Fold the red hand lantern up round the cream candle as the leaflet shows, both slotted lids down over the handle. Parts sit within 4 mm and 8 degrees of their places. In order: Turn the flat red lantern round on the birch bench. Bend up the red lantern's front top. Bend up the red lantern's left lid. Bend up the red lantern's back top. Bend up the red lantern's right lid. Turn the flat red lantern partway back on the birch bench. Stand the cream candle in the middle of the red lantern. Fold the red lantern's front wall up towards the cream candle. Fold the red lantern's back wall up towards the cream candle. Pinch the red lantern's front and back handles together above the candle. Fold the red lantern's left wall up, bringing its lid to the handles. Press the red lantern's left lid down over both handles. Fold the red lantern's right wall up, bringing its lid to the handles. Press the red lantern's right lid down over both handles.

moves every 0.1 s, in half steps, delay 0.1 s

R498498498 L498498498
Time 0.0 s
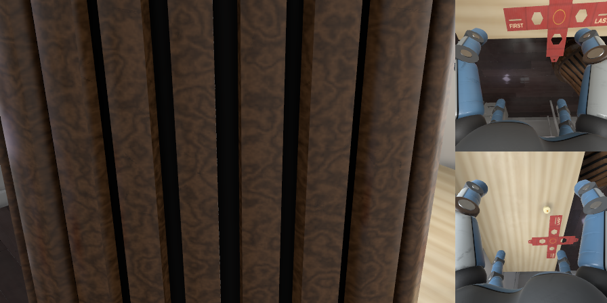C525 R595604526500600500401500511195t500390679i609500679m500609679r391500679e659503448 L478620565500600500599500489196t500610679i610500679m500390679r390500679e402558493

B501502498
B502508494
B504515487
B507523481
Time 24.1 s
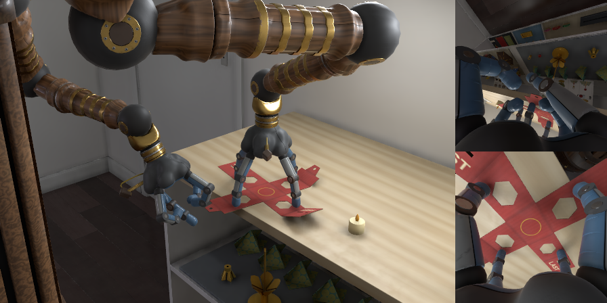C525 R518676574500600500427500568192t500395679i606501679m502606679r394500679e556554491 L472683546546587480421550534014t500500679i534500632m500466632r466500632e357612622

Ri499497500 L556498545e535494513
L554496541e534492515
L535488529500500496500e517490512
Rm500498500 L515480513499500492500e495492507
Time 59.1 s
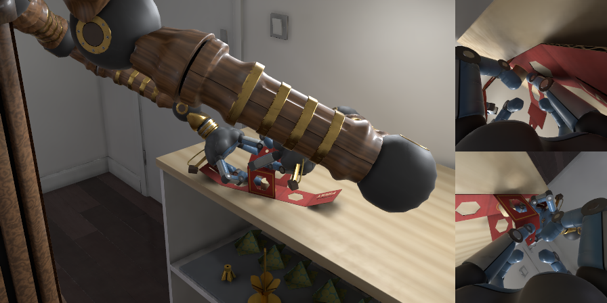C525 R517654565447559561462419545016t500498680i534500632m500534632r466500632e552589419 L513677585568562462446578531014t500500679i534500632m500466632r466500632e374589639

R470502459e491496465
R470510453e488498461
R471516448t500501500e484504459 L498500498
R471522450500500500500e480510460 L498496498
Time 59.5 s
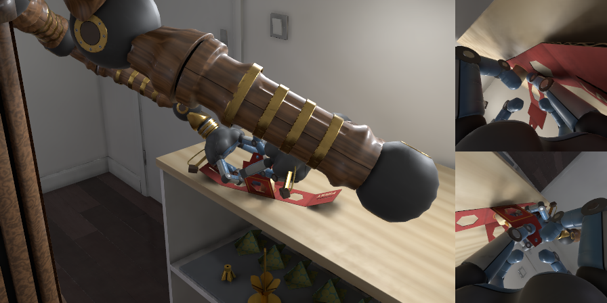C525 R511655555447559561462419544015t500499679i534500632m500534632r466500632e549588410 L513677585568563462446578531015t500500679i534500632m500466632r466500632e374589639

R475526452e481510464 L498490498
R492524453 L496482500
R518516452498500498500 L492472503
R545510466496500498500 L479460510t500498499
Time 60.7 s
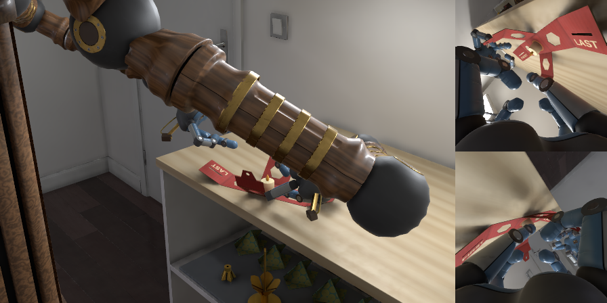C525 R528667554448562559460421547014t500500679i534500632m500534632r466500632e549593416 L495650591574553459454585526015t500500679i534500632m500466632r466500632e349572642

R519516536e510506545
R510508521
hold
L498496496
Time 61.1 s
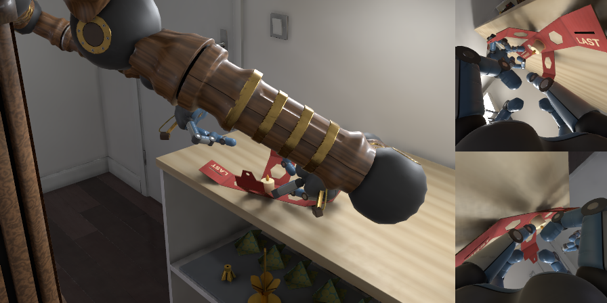C525 R532671562449563559459422548014t500500679i534500632m500534632r466500632e551594422 L495649591574553459454585526015t500500679i534500632m500466632r466500632e348573642

hold
hold
hold
Lt500503501i501500503m500499502r499500503
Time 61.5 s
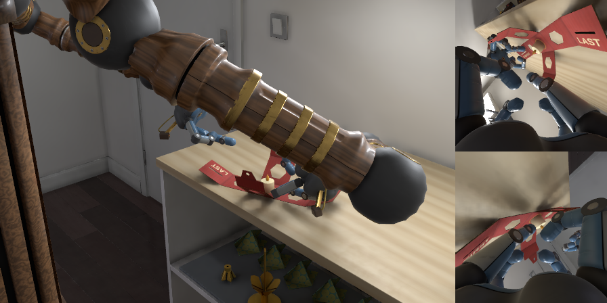C525 R532670561449563559459422548014t500500679i534500632m500534632r466500632e550594421 L495649590574553459454585526015t500500679i534500632m500466632r466500632e348573642

Lt500524508i514500524m500492520r486500524
Lt500563512i552500543m500467542r448500544
Lt500588503i595500526m500438542r410500530
Lt500580491i590500500m500441524r412500503
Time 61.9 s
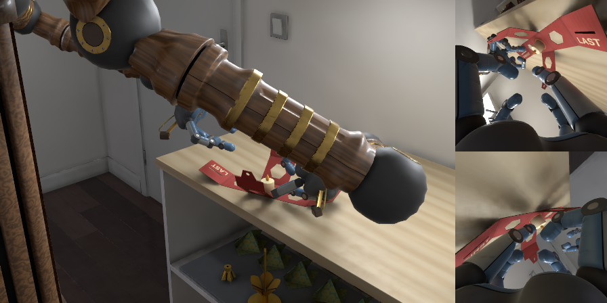C525 R532670561449563559459422548014t500500679i534500632m500534632r466500632e550594421 L495649590574553459454585526081t500545691i567500671m500446666r433500671e348573642

Lt500547488i553500486r444500484
Li519500489m500481498r476500485
Lt500506497i506500496
Lt500502499i505500496r495500496
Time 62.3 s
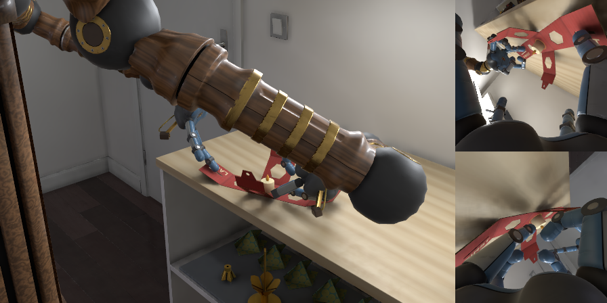C525 R532670561449563559459422548014t500500679i534500632m500534632r466500632e550594421 L495649590574553459454585526196t500609679i640500662m500393679r361500664e348573642

Li504500497
R500500500 L504500496t500491500i504500497m500504500r494500494
R498508500 L517504488t500486500m500510500
R498518498 L532508479t500488500m500512500
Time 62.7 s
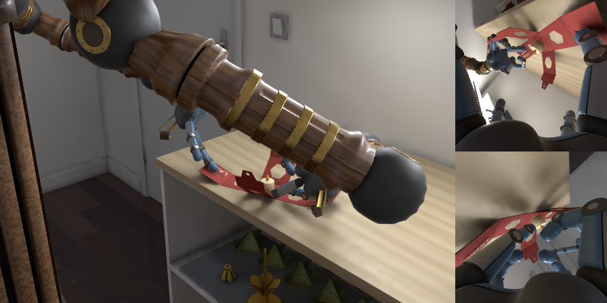C525 R532671561450563559459422548014t500500679i534500632m500534632r466500632e550594422 L495649590574553459454585526191t500604679i646500657m500394679r357500661e351573642

R498524498 L544514472t500493500m500512500
R498524498 L549516469t500495500m500512500
R498518498 L546514472t500496500m500512500
R498510498 L540512476t500495500m500512500
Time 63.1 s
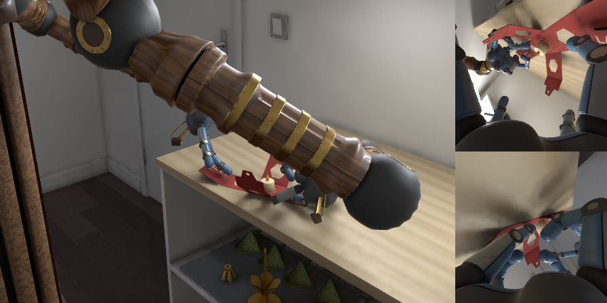C525 R532676561449563559459422548014t500500679i534500632m500534632r466500632e548598423 L506653584574553458454585526164t500593679i646500657m500410679r360500662e362578643

R496504498 L536508477t500493500m500512500
L532504479t500492500m500512500
L527500483t500492500m500512500
Rt500498501 L519502486t500492500m500512500
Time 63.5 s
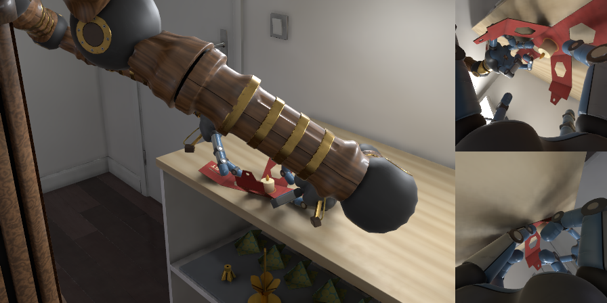C525 R531677561449563559459422548013t500501678i534500632m500534632r466500632e548598423 L514655580574553458454585526140t500584679i646500657m500425679r360500662e368586640

L509500493t500492500m500512500
Rt500497501 Lt500492500m500510500
Rt500497502 Lt500492500m500505500
Rt500496502 Lt500490500m500503500
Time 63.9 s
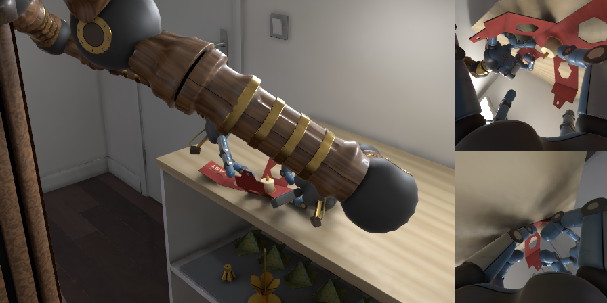C525 R531677561449563559459422548013t500501678i534500632m500534632r466500632e548598423 L516655579574553459454585526117t500574679i646500657m500438679r360500662e369588640

Lt500488500
Rt500496502 Lt500499500i499500501m500504500
Lt500493498i495500504m500515497r497500497
Lt500496500i503500497m500508500r495500496
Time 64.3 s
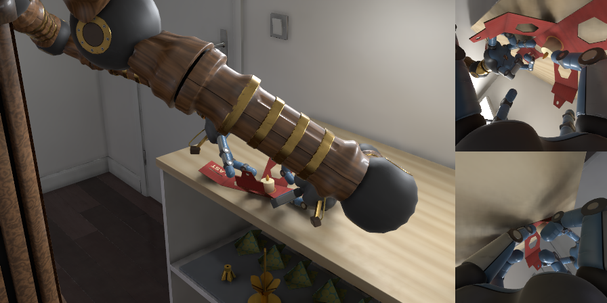C525 R531677561449563559459422548013t500501678i534500632m500534632r466500632e548598423 L516655579574553459454585526104t500565679i646500658m500441679r360500662e369588640

Rt500496502 Li498500501m500506502
Li487500510m500506502r505500504
Rt500495503 Li487500510m500514496r511500508
Li487500509m500514496r513500510
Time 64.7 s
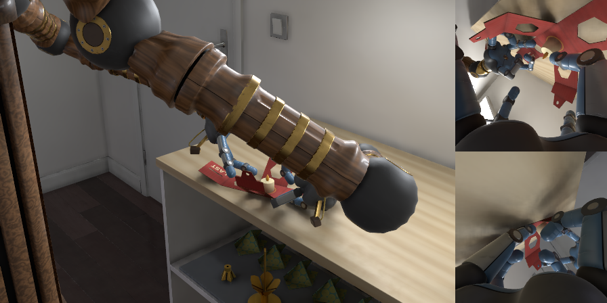C525 R531677561449563559459422548013t500501678i534500632m500534632r466500632e548598423 L516655579574553459454585526088t500560679i638500664m500452680r361500664e369588640

Li486500509m500514495r513500509
Li486500508m500513495r514500508
Rt500494503 Li486500507m500513494r514500508
Li485500507m500513494r515500507
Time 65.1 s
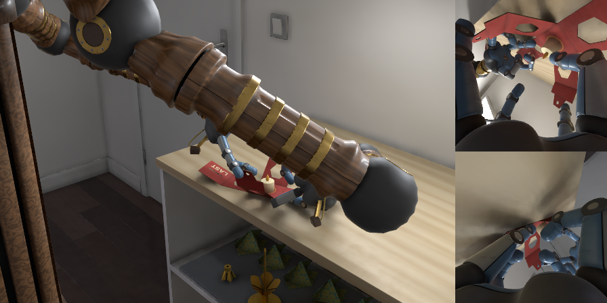C525 R531677561449563559459422548013t500501679i534500632m500534632r466500632e548598423 L516655579574553459454585526070t500560679i622500674m500470673r380500676e369588640

Li485500506m500512493r515500506
Rt500493503 Li485500506m500512493r515500506
Li485500505m500512492r515500505
Li485500504m500511492r516500504
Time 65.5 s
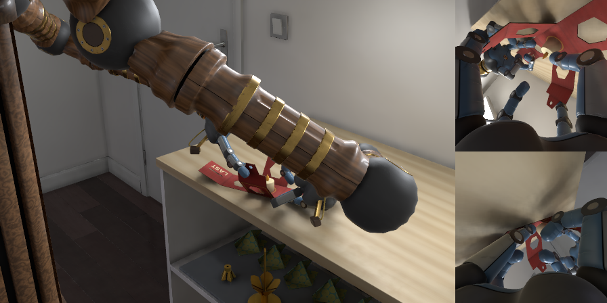C525 R531677561449563559459422548014t500501678i534500632m500534632r466500632e548598423 L516655579574553459454585526055t500560679i604500682m500485665r398500684e369588640

Li484500504m500511492r516500504
Li506500497m500510491r494500497
Li490500501m500510491r499500499
Li484500502m500509491r516500502
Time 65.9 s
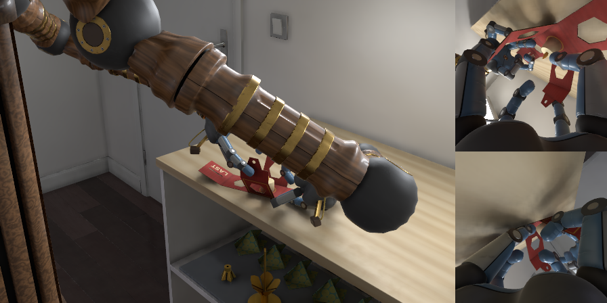C525 R531677561449563559459422548014t500500678i534500632m500534632r466500632e548598423 L516655579574553459454585526042t500560679i594500684m500499654r407500686e369588640

Li484500502m500509490r516500503
Li484500501m500508490r516500502
Li484500500m500508490r512500501
Li484500500m500507491r510500500
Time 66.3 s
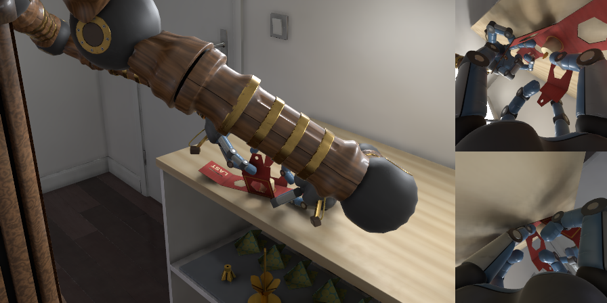C525 R531677561449563559459422548014t500500678i534500632m500534632r466500632e548598423 L516655579574553459454585526031t500560679i575500686m500510642r424500689e369588640

Li485501499m500507492r508500500
Li485501499m500506493r507501499
Rt500493504 Li485502498m500506493r506501499
Li485502497m500506493r505500499
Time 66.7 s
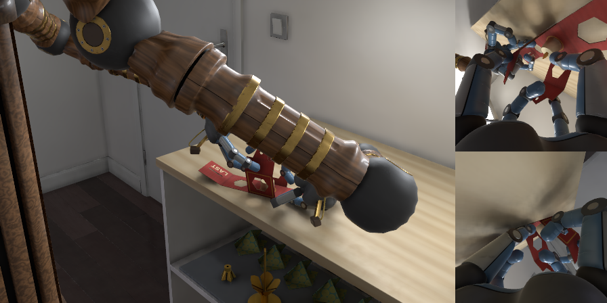C525 R531677561449563559459422548014t500500678i534500632m500534632r466500632e548598423 L516655579574553459454585526023t500560679i556500685m500518632r434500688e369588640

Li487502497m500506493r505500499
Li491501497m500505494r505500499
Rt500492504 Li497499498m500503496r505500499
Li502498498r505500499
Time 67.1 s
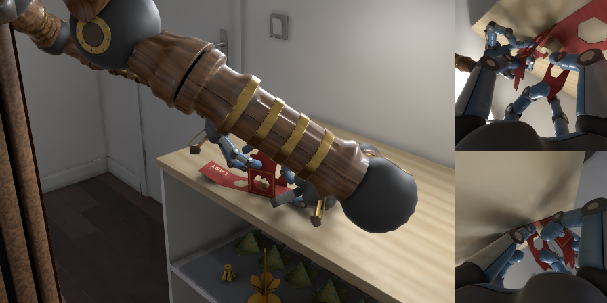C525 R531677561449563559459422548014t500500679i534500632m500534632r466500632e548598423 L516655579574553459454585526016t500560679i542501682m500525624r440500687e369588640

Rt500491504 Li502499498r504500498
Rt500492503 Li500500498r504500498
Rt500491504 Lr504500498
Rt500493503 Li499500499r505500498
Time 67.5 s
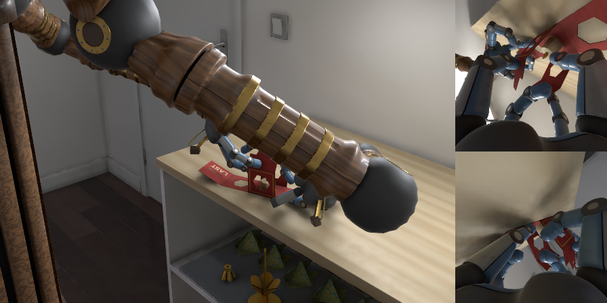C525 R531677561449563559459422548014t500500679i534500632m500534632r466500632e548598423 L516655579574553459454585526015t500560679i543500679m500525623r445500685e369588640

Lr506500498
Lr505500498
Rt500493504 Lr505500498
Lr505500498
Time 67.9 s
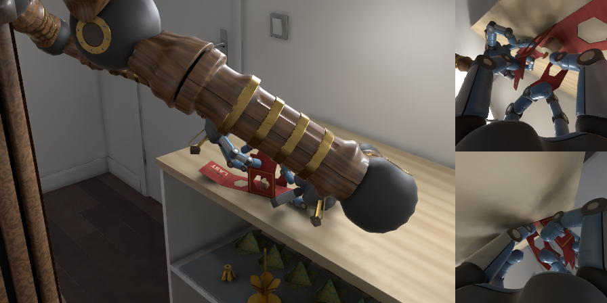C525 R531677561449563559459422548014t500500678i534500632m500534632r466500632e548598423 L516655579574553459454585526015t500560679i543500679m500525623r451500683e369588640

Lr505500498
Lr504500497
Lr504500498
hold
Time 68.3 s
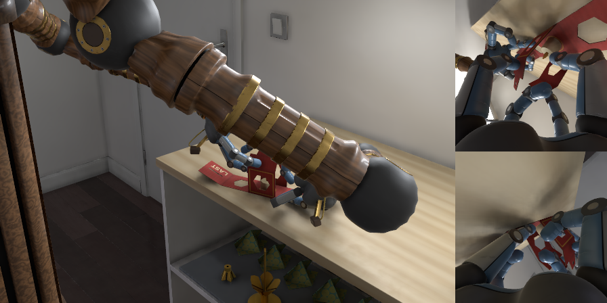C525 R531677561449563559459422548014t500500679i534500632m500534632r466500632e548598423 L516655579574553459454585526015t500560679i543500679m500525623r456500680e369588640

hold
L498494498
L498488498
L498484498
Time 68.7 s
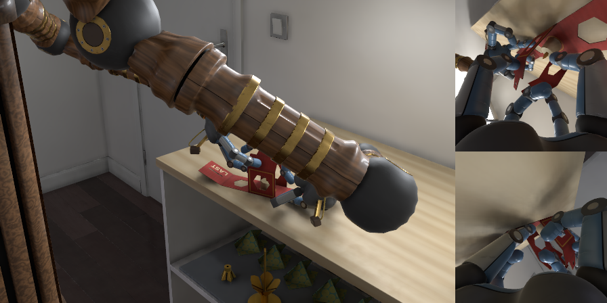C525 R531677561449563559459422548014t500500679i534500632m500534632r466500632e548598423 L516654579574553459454585526015t500560679i543500679m500525623r457500679e368587640

L498484498
L498482498
L498482498
L498484498
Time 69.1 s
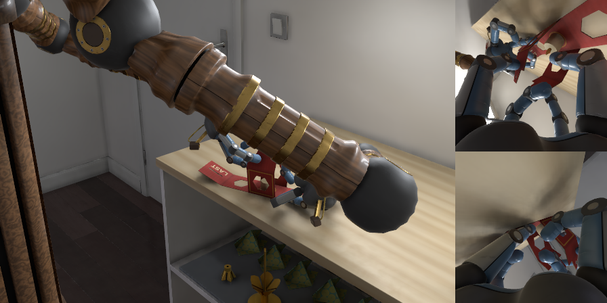C525 R531677561449563559459422548014t500500679i534500632m500534632r466500632e548598423 L515651579574553459454585526015t500560679i543500679m500525623r457500679e368586640

L498486500
hold
hold
hold
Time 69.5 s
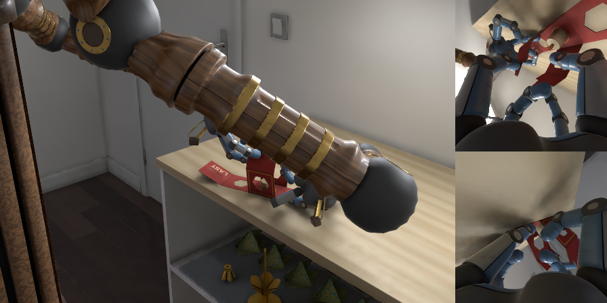C525 R531677561449563559459422548014t500500679i534500632m500534632r466500632e548598423 L515649579574553459454585526015t500560679i543500679m500525623r457500679e367585641

Li494500501r506500501
Rt500492503
Li494500501r506500501
Li494500501r506500501
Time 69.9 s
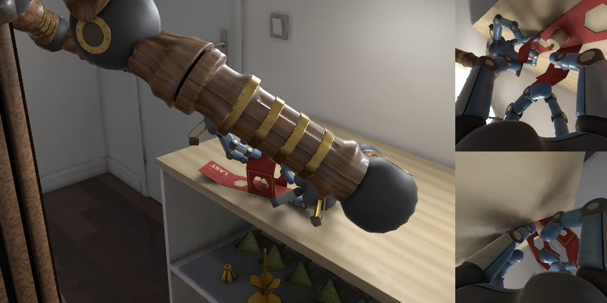C525 R531677561449563559459422548014t500500678i534500632m500534632r466500632e548598423 L515649579574553459454585526015t500560679i538500680m500525623r462500681e367585641

Rt500494503 Li494500501r506500501
R500504498t500492504 Li494500501r506500501
Li494500500r508500499
Rt500492505 Li492500499r509500498
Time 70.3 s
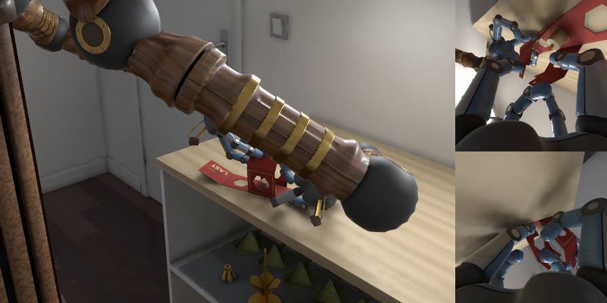C525 R531677561450563559459422548015t500499678i534500632m500534632r466500632e548598423 L515649579574553459454585526015t500560679i532500681m500525623r468500682e367585641

Li491500498r510500497
Rt500493504 Li491500498r508500498
Rt500491504
Rt500493503
